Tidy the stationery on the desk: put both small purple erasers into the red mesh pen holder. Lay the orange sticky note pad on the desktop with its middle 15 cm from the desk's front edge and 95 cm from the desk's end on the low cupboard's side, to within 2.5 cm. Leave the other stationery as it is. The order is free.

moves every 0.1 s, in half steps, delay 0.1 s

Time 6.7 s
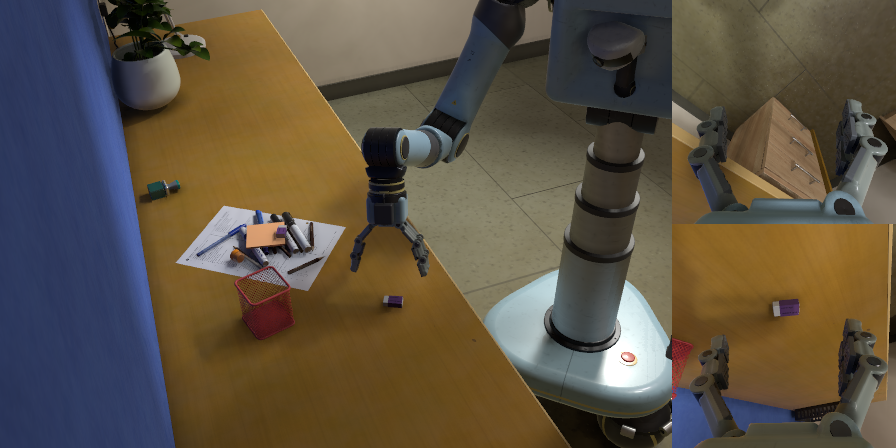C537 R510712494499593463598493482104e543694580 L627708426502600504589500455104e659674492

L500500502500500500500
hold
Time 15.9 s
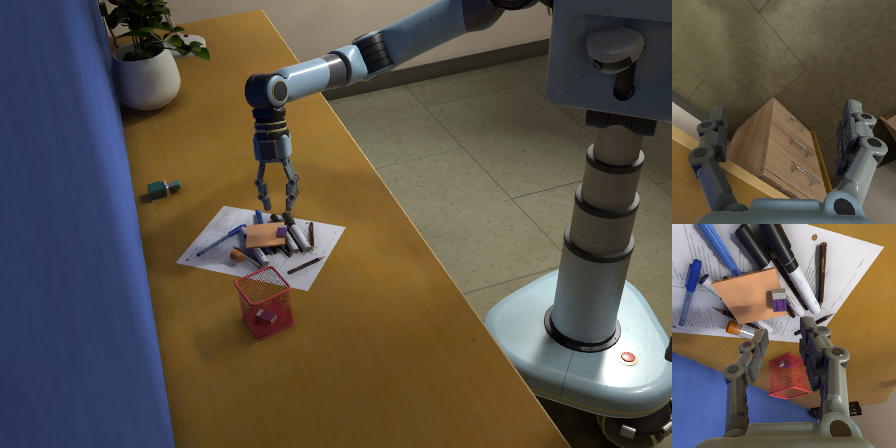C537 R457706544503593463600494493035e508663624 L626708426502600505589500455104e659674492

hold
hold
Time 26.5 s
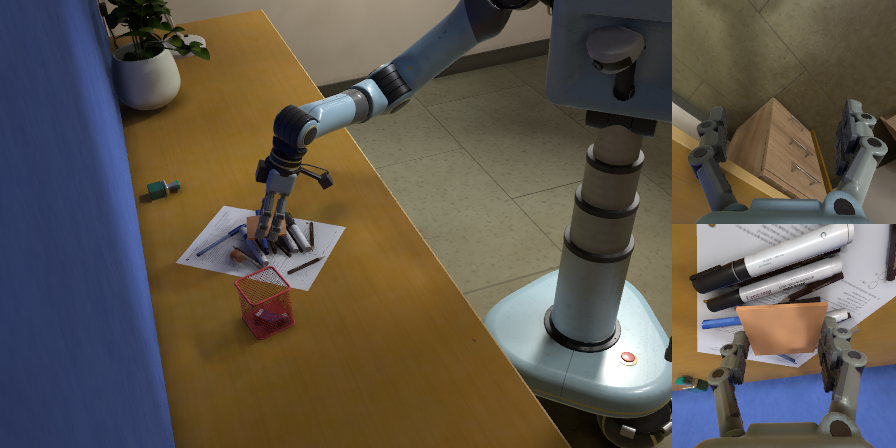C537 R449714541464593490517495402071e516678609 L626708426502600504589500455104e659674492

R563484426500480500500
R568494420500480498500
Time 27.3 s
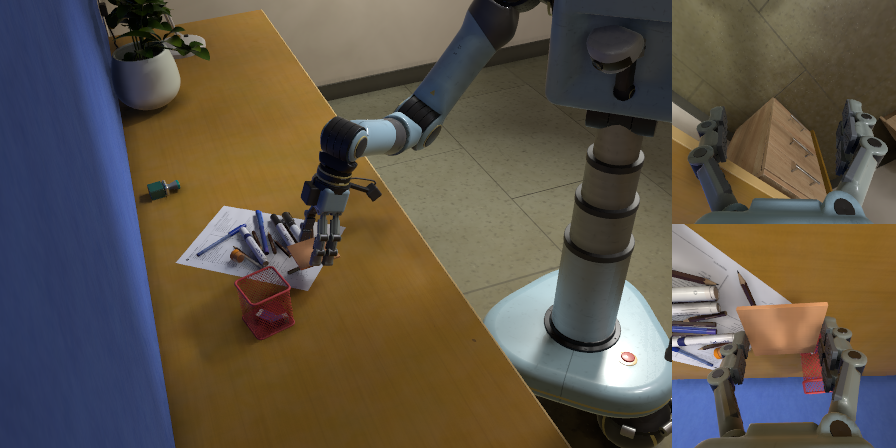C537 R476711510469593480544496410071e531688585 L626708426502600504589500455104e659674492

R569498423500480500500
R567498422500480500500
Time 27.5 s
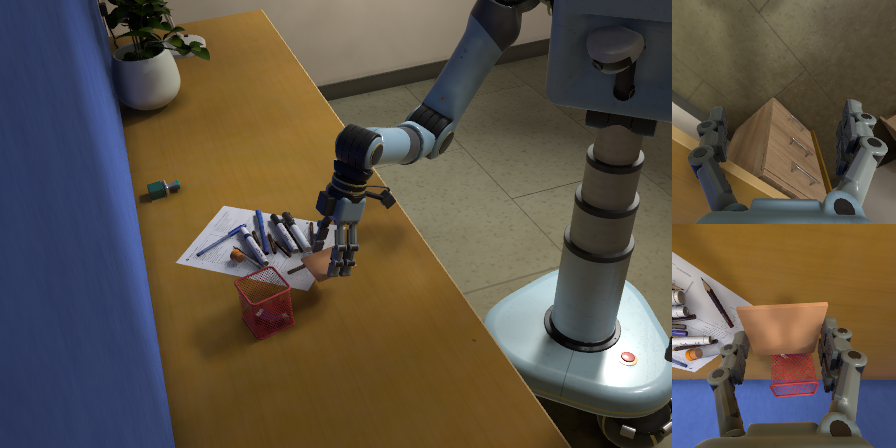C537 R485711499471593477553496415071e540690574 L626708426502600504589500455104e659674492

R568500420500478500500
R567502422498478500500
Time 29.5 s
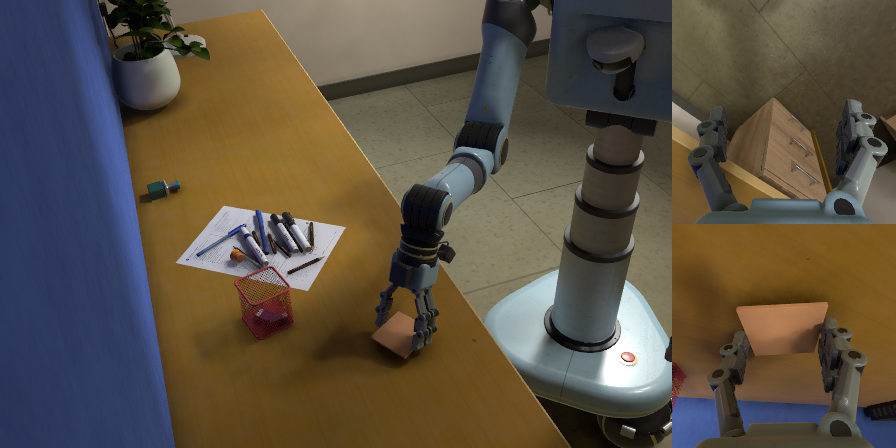C537 R513723466479593469576495435071e559686554 L626708426502600504589500455104e659674492

R500516500
R500508500
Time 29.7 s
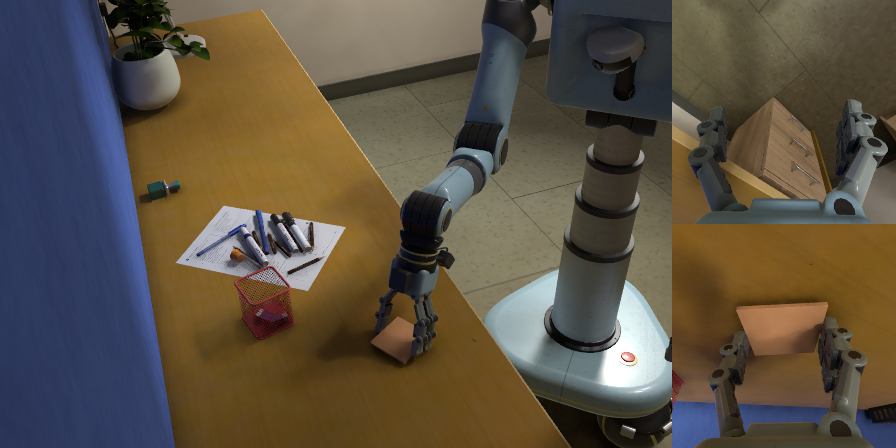C537 R513725465479593469576495435071e559686554 L626708426502600504589500455104e659674492

R500506500
hold
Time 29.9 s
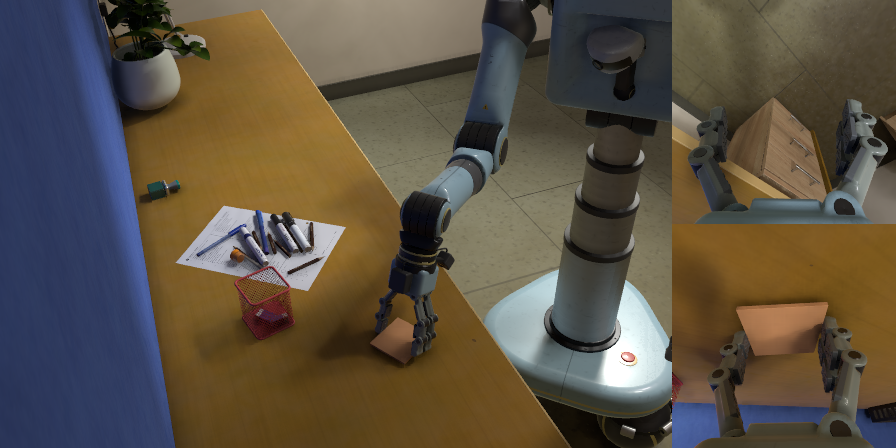C537 R513725465480593468576494435071e559686554 L627708426502600504589500455104e659674492

hold
R500506500502502502520
hold
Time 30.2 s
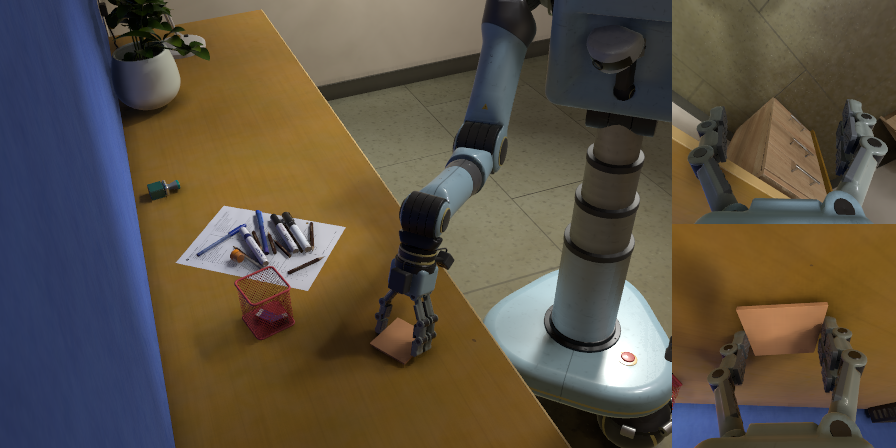C537 R513725465480593468576494435071e559686554 L626708426502600504589500455104e659674492

hold
hold
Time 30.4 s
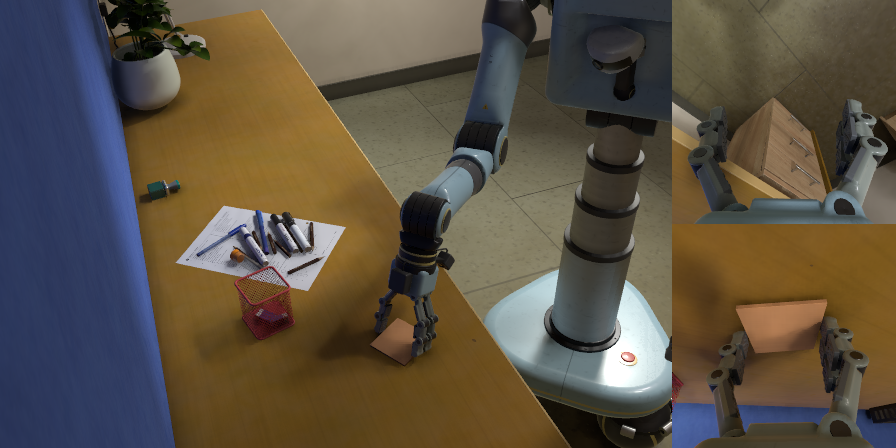C537 R513725465479593469575495434078e559686554 L627708426502600504589500455104e659674492

hold
hold
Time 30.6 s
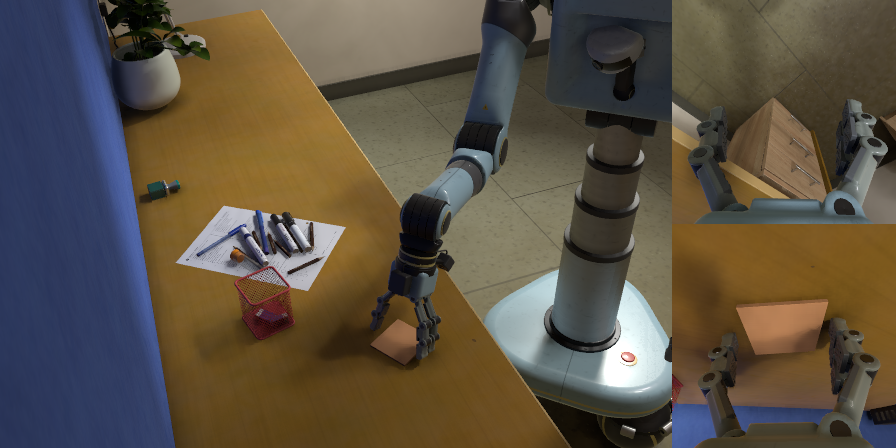C537 R513726465479593469575495434090e559686554 L626708426502600504589500455104e659674492

R502496502
R502488502
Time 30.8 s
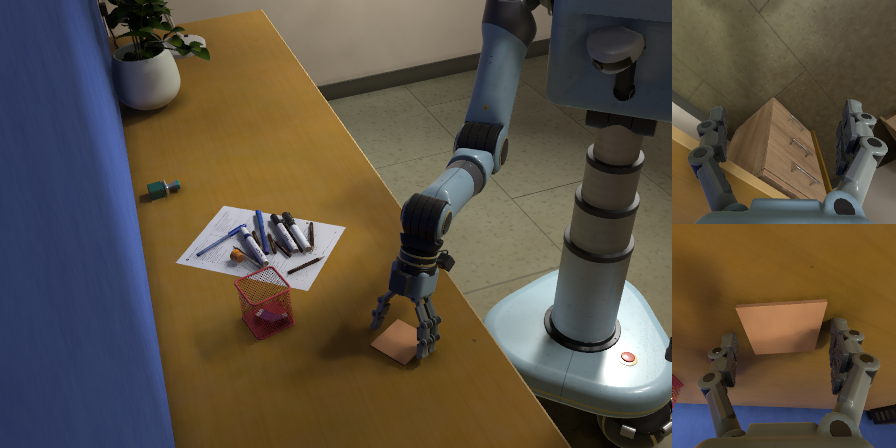C537 R513726465479593469575495434090e559686554 L626708426502600504589500455104e659674492

R502470504
R503452508
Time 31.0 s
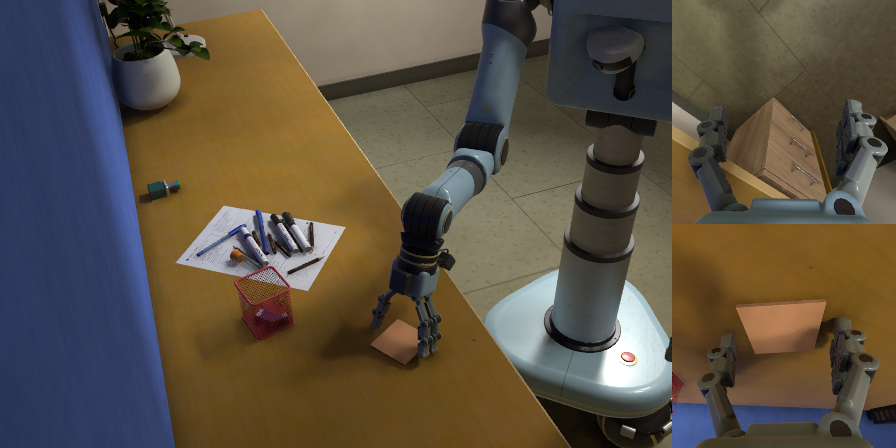C537 R513724466479593469575496434092e559686554 L627708426502600505589500455104e659674492

R511438519500500500513
R518428533498500502500
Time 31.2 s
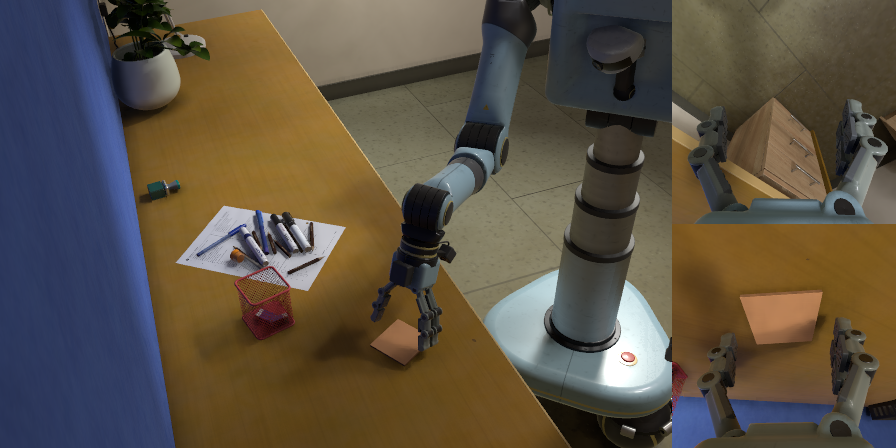C537 R513720466479593469575495434092e559686554 L626708426502600505589500455104e659674492

R523426546
R525432552498500502500
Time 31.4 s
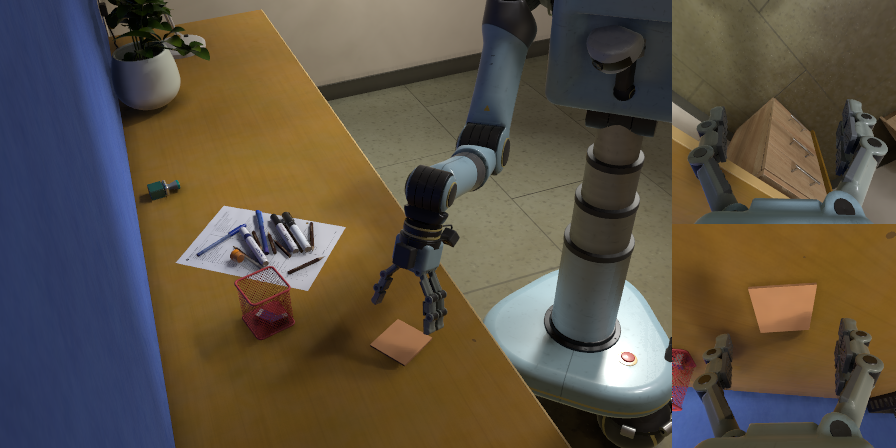C537 R516710471478592468576495435104e561689557 L626708426502600505589500455104e659674492

R523442550498500502500
R521450546498500502500
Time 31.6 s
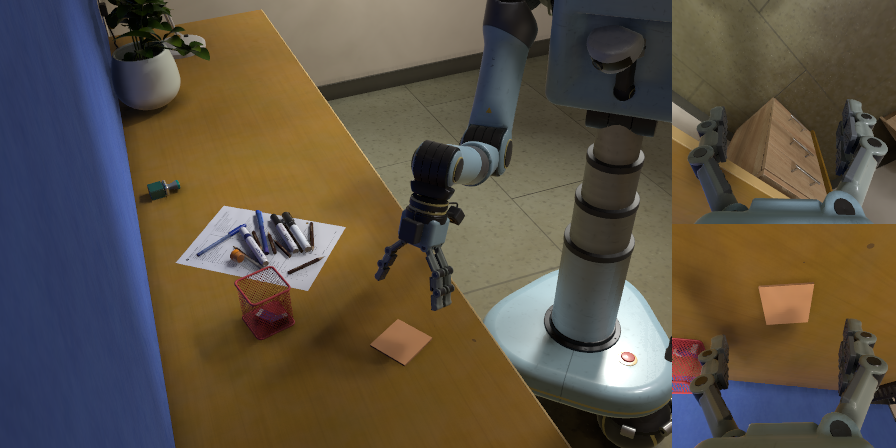C537 R518705475477592467576495435104e562690558 L626708426502600505589500455104e659674492

R518458537
R514468529
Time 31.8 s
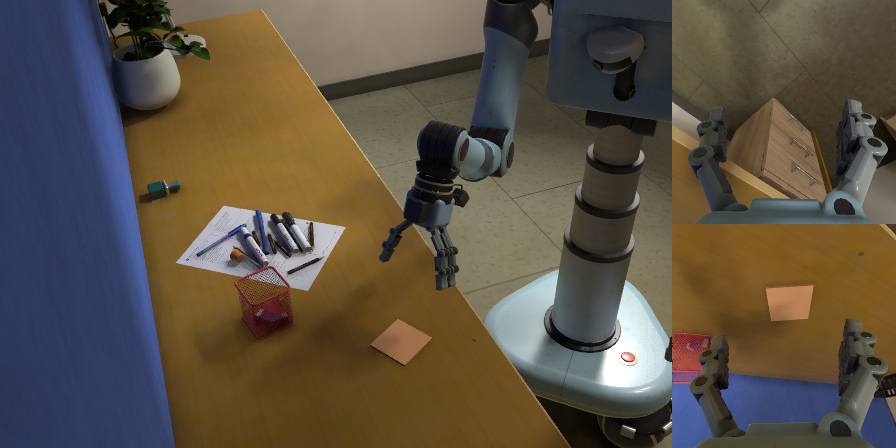C537 R521698481477591465576495435104e564692560 L626708426502600505589500455104e659674492

R511476521500500500500
R507484513
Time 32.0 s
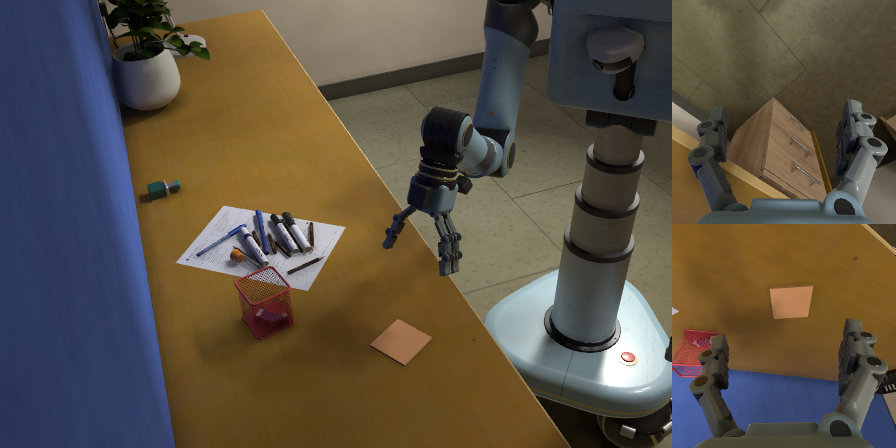C537 R522696483477591465576495435104e564692560 L626708426502600505589500455104e659674492

R503492508
hold
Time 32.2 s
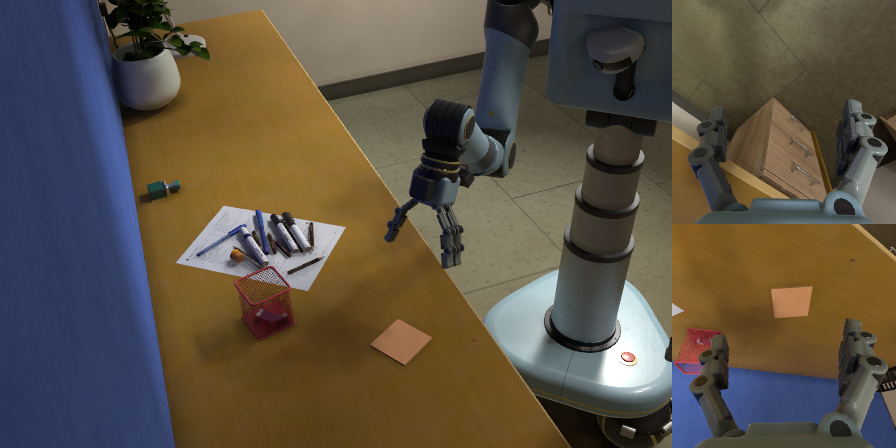C537 R523694485476591465576495435104e565692560 L626708426502600505589500455104e659674492

hold
hold
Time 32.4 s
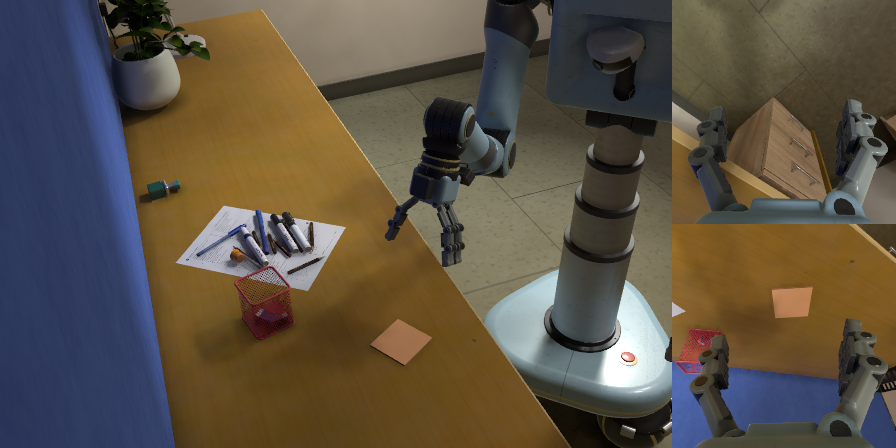C537 R523694485477591465576495435104e565692560 L626708426502600505589500455104e659674492

hold
hold
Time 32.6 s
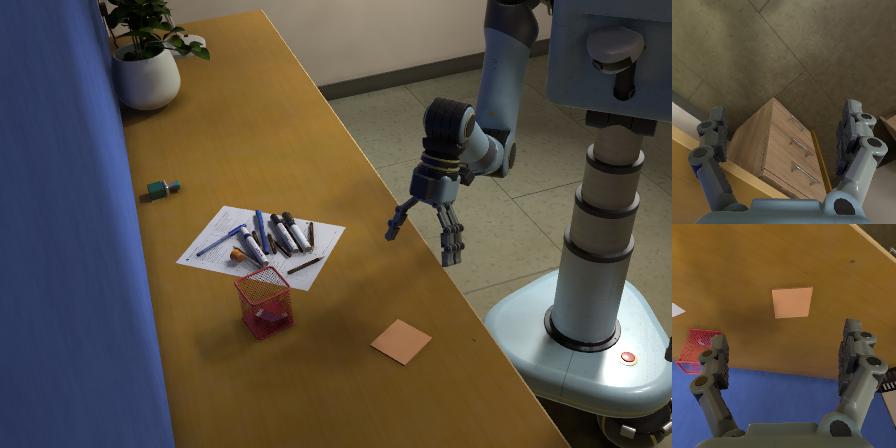C537 R523694485477591465576495435104e565692560 L626708426502600504589500455104e659674492

hold
hold
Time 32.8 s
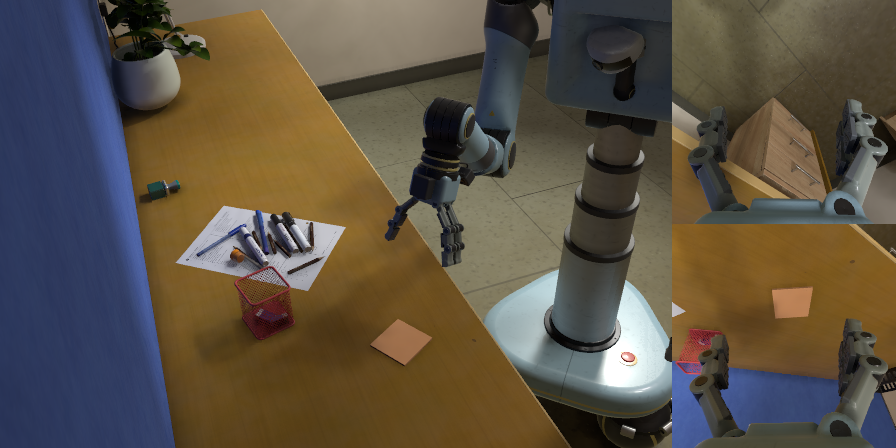C537 R523694485477591465576495435104e565692560 L626708426502600504589500455104e659674492

hold
hold
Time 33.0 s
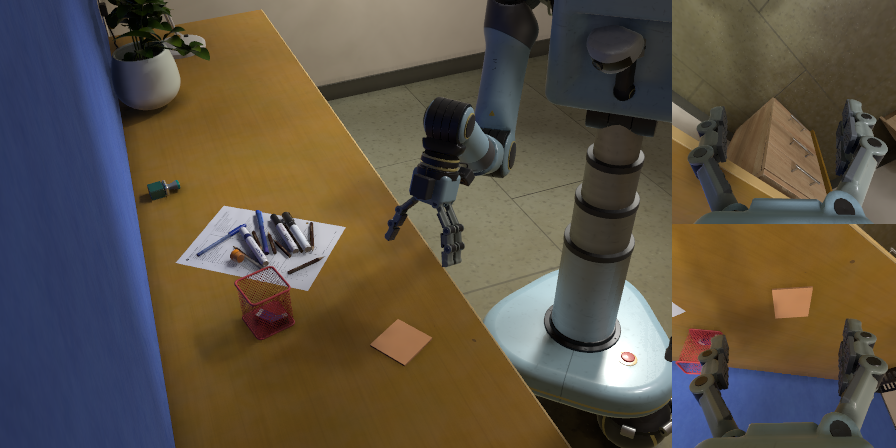C537 R523694485477591465576495435104e565692560 L626708426502600504589500455104e659674492

done
